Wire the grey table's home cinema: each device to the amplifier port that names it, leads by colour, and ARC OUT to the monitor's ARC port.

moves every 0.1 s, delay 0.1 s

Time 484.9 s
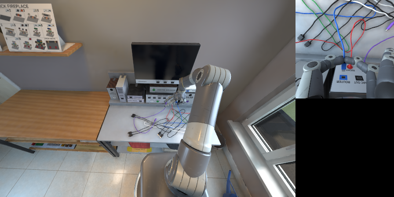C547 R575692411499600499400499501000t500486658i530618663m500509660r470616664e566560335

R500502506
R500500502501500500500
hold
hold
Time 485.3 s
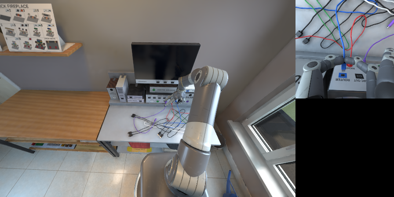C547 R574692412499600500400499501000t500486658i530618663m500509660r470616664e566561336

hold
R501500504505501502500
R501501509509502504500
R501501509508502503500
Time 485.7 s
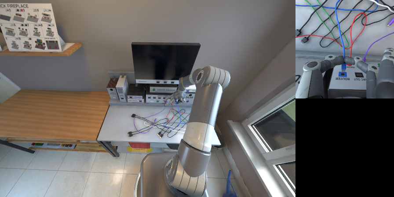C547 R575693414496600507400496503000t500486658i530618663m500509660r470616664e569561334

R501502507505501502500
R499502507503500501500
R500503506
R500502506
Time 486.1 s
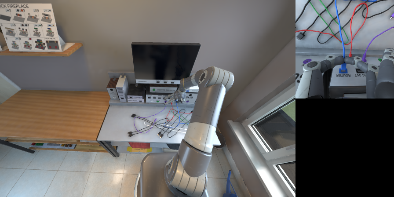C547 R574694418495599512400494503000t500486658i530618663m500509660r470616664e570562334

R500500506
hold
hold
R501500502
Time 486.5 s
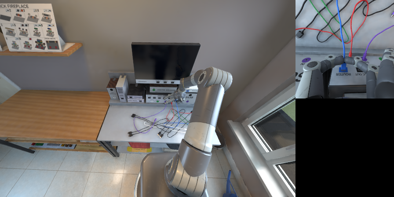C547 R574694419495599512400494503000t500486658i530618663m500509660r470616664e570563335

hold
hold
R499498505i500501499r500499501
R499497509
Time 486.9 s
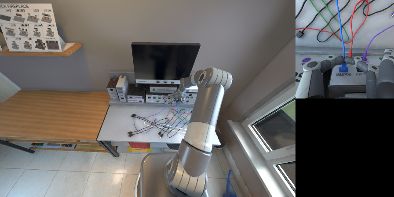C547 R574694419495599512400494504000t500486658i530618663m500509660r470616664e570563335

R499497511t500503498i500501499m500494497r500498502
R499498514t500504498i500501499r500497503
R499498516i500499500m500493496r500495504
R499498517t500505497i500499501m500492496r500494504
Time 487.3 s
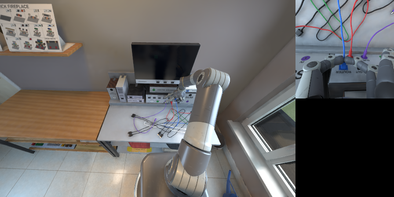C546 R574694422494599510400494504000t500486658i530615666m500509660r470615665e570565338

Rt500506497i500499501m500491495r500495503
Ri500499500r500494504
Rt500507496i500498501m500490494r500492505
Ri500497502r500492505
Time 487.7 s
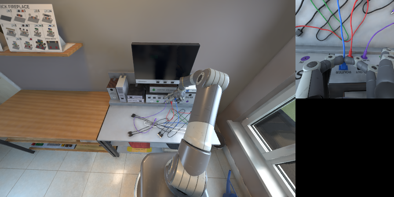C546 R574694422494599511400494504000t500486658i530611668m500509660r470611668e570565338

Ri500496503r500494504
R500498512501500500500t500504497i500501500m500494496r500501500
R500499508500500500500t500499499i500509493m500502499r500509494
R500499504t500495500m500508500r500510493
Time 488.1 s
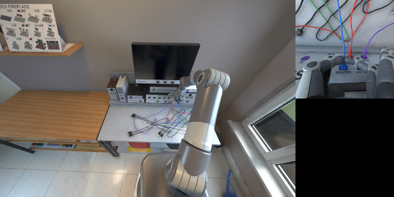C546 R574694422494599511400494504000t500486658i530611668m500509660r470610669e570565337

R500500502i500509493m500509500r500511491
R500500501t500495501i500509492m500508501r500509492
R501498501t500495501m500503500r500507494
R501491497r500509492
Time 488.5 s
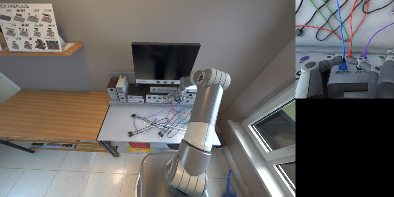C547 R574694421494599511400494504013t500481658i530623659m500517660r470621660e570564336

R501484492t500493501i500502498m500503500r500505496
R503480481499503500500t500496500r500502498
R508480473499506500500t500498500r500499501
R521489471499510499500
